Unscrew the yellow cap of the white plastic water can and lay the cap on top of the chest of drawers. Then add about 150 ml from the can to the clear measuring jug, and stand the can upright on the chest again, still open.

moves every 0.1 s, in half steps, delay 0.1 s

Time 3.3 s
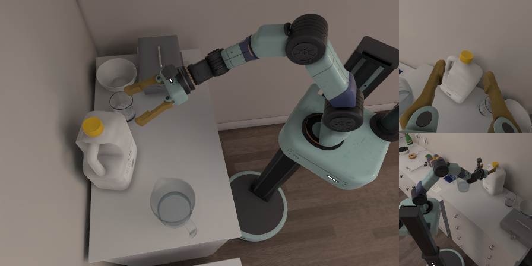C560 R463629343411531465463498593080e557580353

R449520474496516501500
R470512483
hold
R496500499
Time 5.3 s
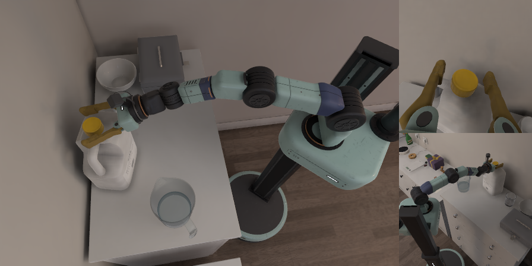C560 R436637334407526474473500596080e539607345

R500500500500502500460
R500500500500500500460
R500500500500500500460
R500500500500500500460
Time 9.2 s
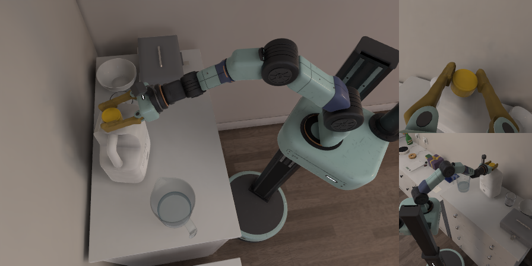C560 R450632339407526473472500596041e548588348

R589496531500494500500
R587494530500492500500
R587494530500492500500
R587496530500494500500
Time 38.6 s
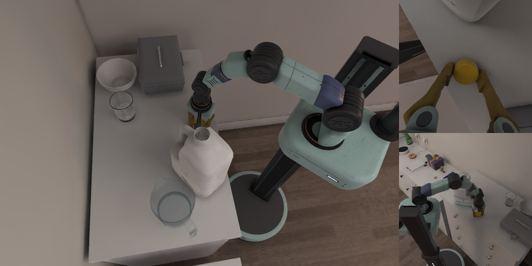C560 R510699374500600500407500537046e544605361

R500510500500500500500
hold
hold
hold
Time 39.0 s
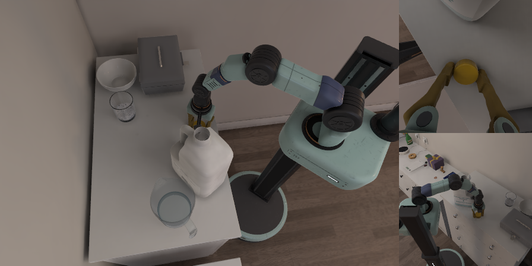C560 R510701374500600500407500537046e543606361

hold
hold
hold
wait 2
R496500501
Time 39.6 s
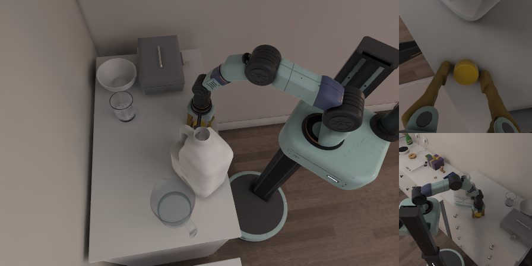C560 R510702374500600500407500537062e543606361

hold
hold
hold
R500488500
R502476501
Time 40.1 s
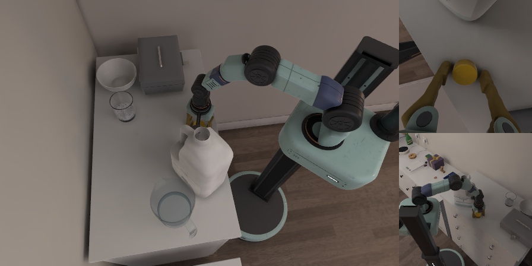C560 R510702374500600500407500537062e543607361

R507466506506502502500
R512458510513502506500
R512460510519502514500
R513464504522502523484
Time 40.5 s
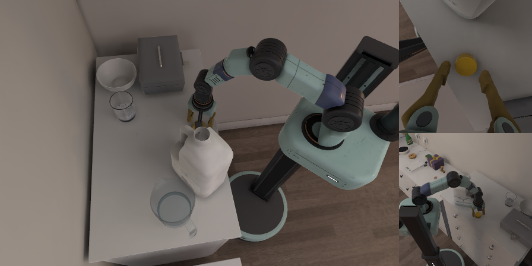C560 R511695375498600505407496538062e545599360

R509464492514502531500
R503462484504502537500
R499466483496504534500
R498474479486506527500
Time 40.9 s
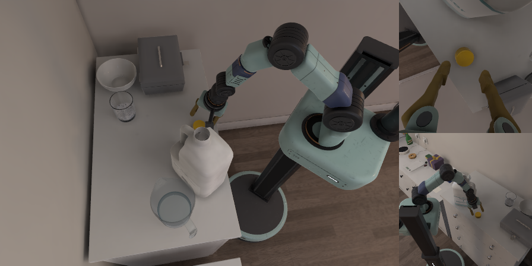C560 R512686375476596515412472538060e552586356

R500480479483506522500
R499480481483506522500
R496474480475508526500
R495464474465512531500
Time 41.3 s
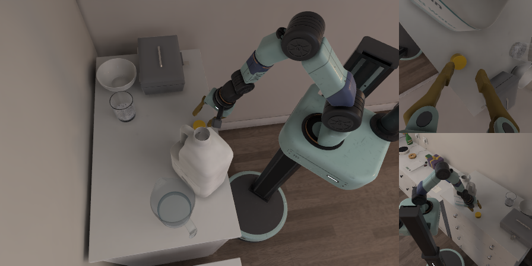C560 R512680370458590507421460545046e557581357

R497460470457512533500
R495458469451512531500
R495460469446510526500
R494458471445508523500
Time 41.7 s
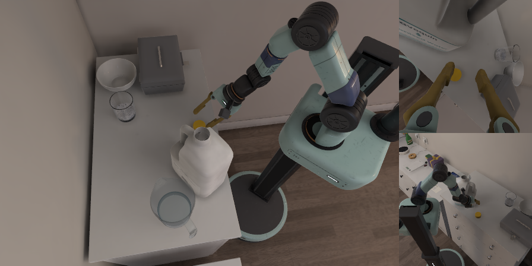C560 R511672364438577486435459565046e562579362

R496458472446504521500
R496456472444500519500
R497454474445494515500
R500454479450490512500
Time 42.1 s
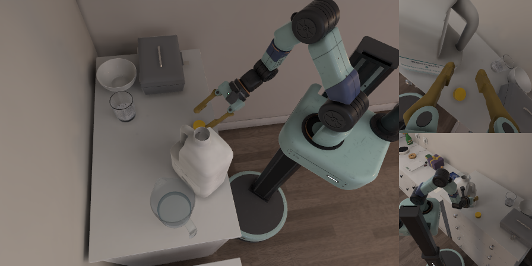C560 R510663358426555461443480580046e565582369

R502462486464490510500
R503474490477492508500
R502486494486494504500
hold
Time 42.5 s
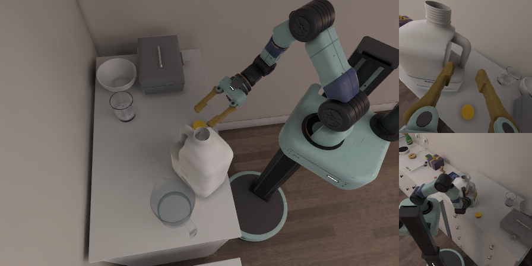C560 R511654355426536443439499579046e566585374

hold
R492504493
R482508484
R472514475
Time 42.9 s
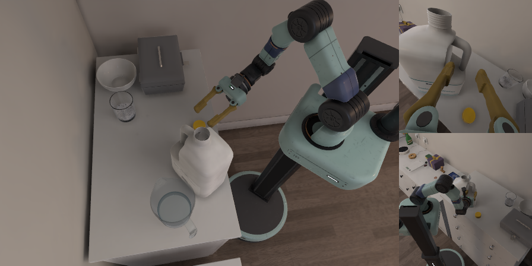C560 R510654354427534441438500578046e565586374

R467516471
R467516471
R468514474
R468514474
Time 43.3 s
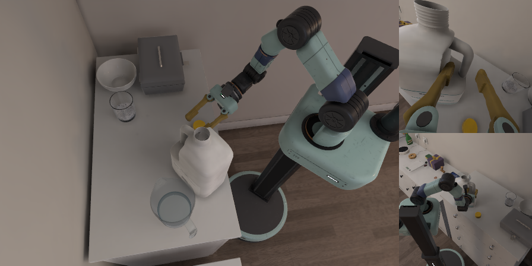C560 R503657348427534441438500578046e559589371

R468514474
R473514477
R480510482
R489506488
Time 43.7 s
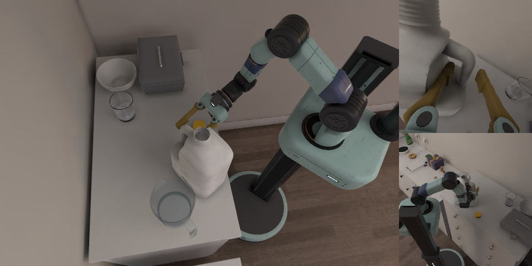C560 R497660343427534441438500578046e554592368

hold
hold
R500500500500500500460
R500500500500500500460
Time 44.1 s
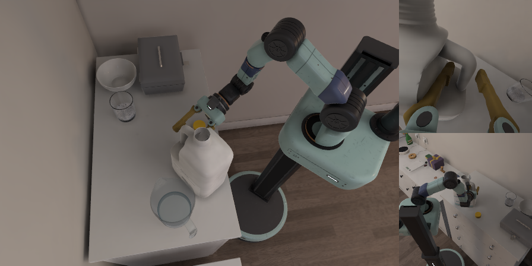C560 R495661341427534441438500578046e552593367

R500500500500502500460
hold
R500498500500500500464
hold
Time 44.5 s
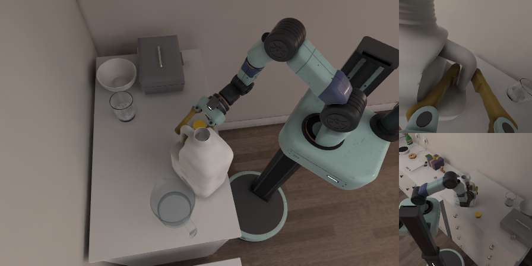C560 R495661341426534442438501578022e552593367

hold
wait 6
R501498502
hold
hold
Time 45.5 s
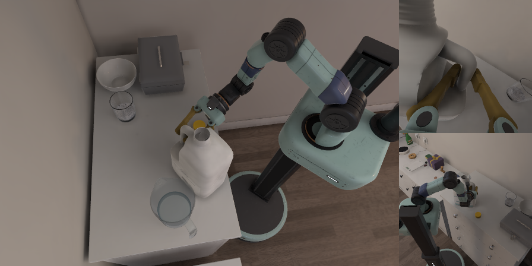C560 R495661341427535442438501578021e553592367

R501490502
R501484502
R502474501
R502470501
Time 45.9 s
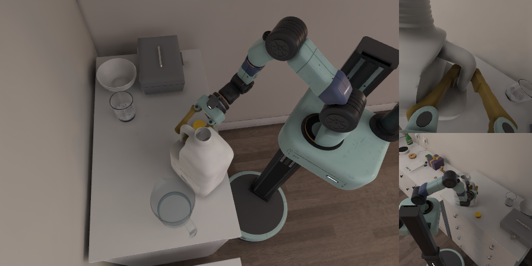C560 R495660342427535442438500578021e553591366

R504472501498500501500
R504478499
R504486499
hold
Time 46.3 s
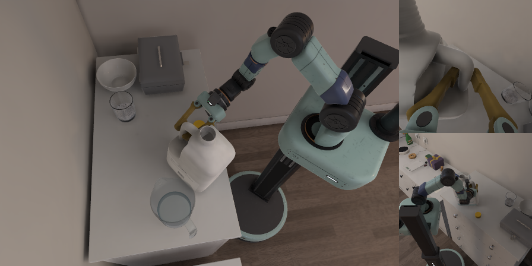C560 R495655341426535442438498578021e555588365

R506488502
R506488502495500496500
R506492502493500496500
hold
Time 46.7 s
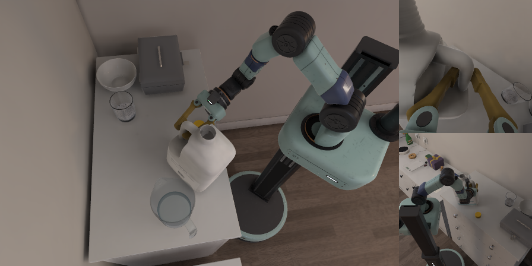C560 R495654342426535442438498578021e556587365

R506496502495500496500
R506496500495500494500
R506494500
hold
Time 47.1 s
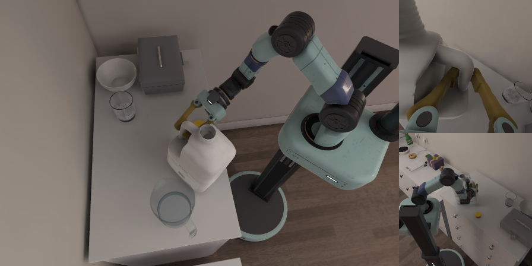C560 R495655342427535442438500578021e555587365

hold
R504494501495500496500
R504490501
R505484504496500499500
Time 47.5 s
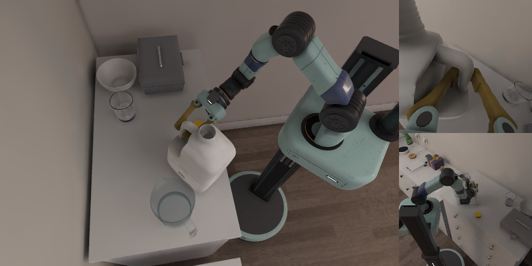C560 R495655342427535442438500578021e555587365

R503474509501500502500
R500460515506502508500
R497452518511502512500
R490450520516502515500
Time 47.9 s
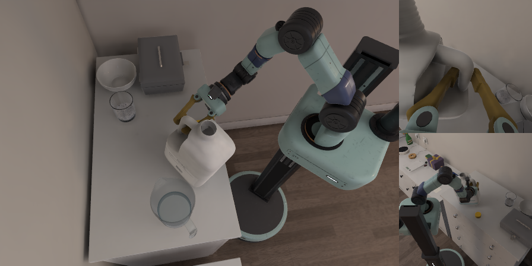C560 R494649344424534444439492579021e558584364

R484452518520504518500
R481458515520504518500
R482464511520502516500
R481466507522502517500
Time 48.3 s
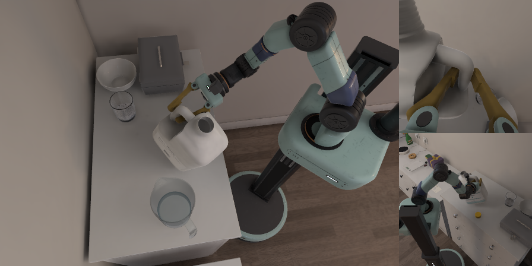C560 R489641348418532452443470577021e562579361

R482470505524502518500
R482472503524502518500
R483472501524502518500
R482474497526504518500
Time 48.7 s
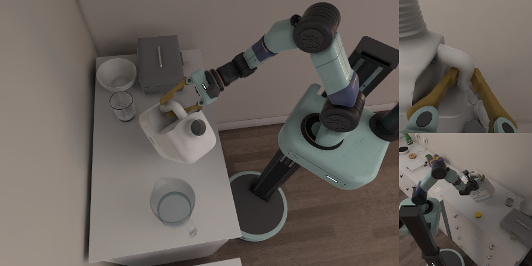C560 R484635349413529460451447569020e562577358

R483476495528504519500
R483476493528504519500
R484478491528502517500
R486478490528502517500
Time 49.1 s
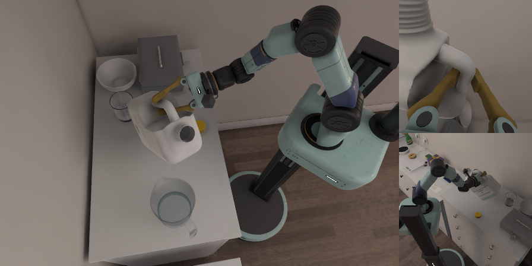C560 R478631347408524469462426556017e561576354

R486480485528502519500
R487480481528502519500
R485482479530502517500
R486484477530502517500
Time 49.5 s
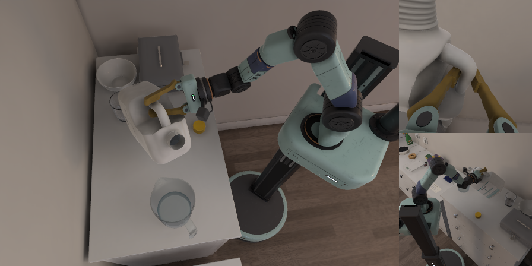C560 R474629344405518475473413542016e560577351

R487486473531502516500
R488490471531502516500
R489492467531502516500
R490496464531502516500
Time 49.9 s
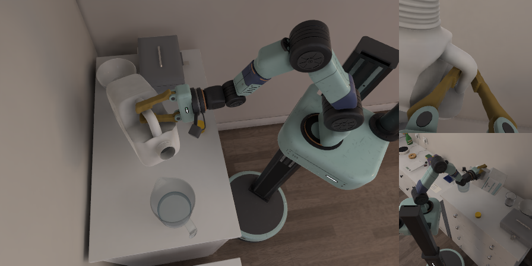C560 R470628338402512481485403521016e557578346

R492500464528502512500
R494500465524500511500
R498502472518500510500
R501500482514500508500
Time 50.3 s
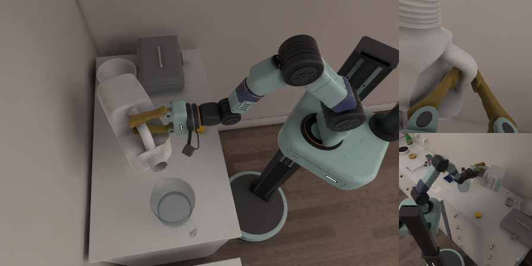C560 R466630330401506485494400503016e552583340

R505498491
R506494495
hold
hold
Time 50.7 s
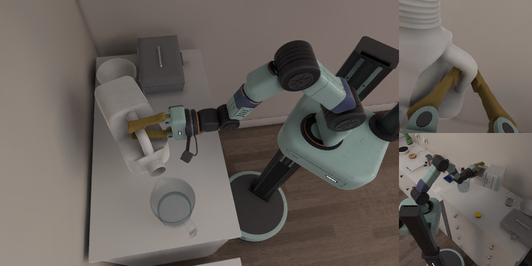C560 R466631329401506485494400502016e551583339

hold
hold
hold
R506490502
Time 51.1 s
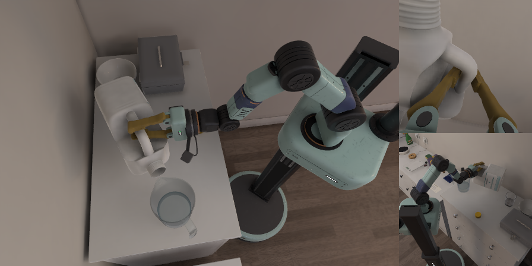C560 R466631329401506485494400502016e551583339

hold
hold
hold
hold
